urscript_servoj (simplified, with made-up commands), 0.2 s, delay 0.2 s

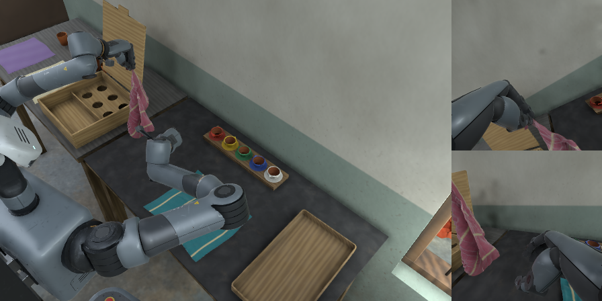R joints 84 61 -95 125 24 -48 142, 561 40 970, 14 63 -76, 98 -21 1, 41, tips 17 19 123, 26 76 124, 6 76 124, -15 76 121. L joints 66 71 -37 114 56 -79 54, 644 212 1187, 30 0 -95, -95 1 -30, 0, tips 14 -40 124, 23 -47 124, 6 -48 125, -13 -47 121. Torso joints 602. Base. Camera -127 -663 1945, 58 36 -73, 53 -85 0
right: servoj([1.4622, 1.0569, -1.6588, 2.1802, 0.4230, -0.8401, 2.4731])
right: rq_move(146)
right: set_thumb([0.017, 0.019, 0.123])
right: set_index([0.026, 0.076, 0.124])
right: set_middle([0.006, 0.076, 0.124])
right: set_ring([-0.015, 0.076, 0.121])
left: servoj([1.1536, 1.2340, -0.6474, 1.9843, 0.9728, -1.3866, 0.9353])
left: rq_move(255)
left: set_thumb([0.014, -0.040, 0.124])
left: set_index([0.023, -0.047, 0.124])
left: set_middle([0.006, -0.048, 0.125])
left: set_ring([-0.013, -0.047, 0.121])
set_torso([0.602])
set_base([0.000, 0.000, 0.0000])

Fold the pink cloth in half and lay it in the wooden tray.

right: servoj([1.4961, 0.9754, -1.6221, 2.1308, 0.4843, -0.9676, 2.5361])
right: rq_move(148)
right: set_thumb([0.017, 0.018, 0.124])
right: set_index([0.026, 0.075, 0.124])
right: set_middle([0.006, 0.075, 0.124])
right: set_ring([-0.015, 0.075, 0.121])
left: servoj([1.2123, 1.1825, -0.7135, 1.9900, 0.8635, -1.5472, 1.1146])
left: set_thumb([0.020, -0.064, 0.114])
left: set_index([0.023, -0.036, 0.119])
left: set_middle([0.006, -0.040, 0.121])
set_base([0.000, 0.000, -0.0001])
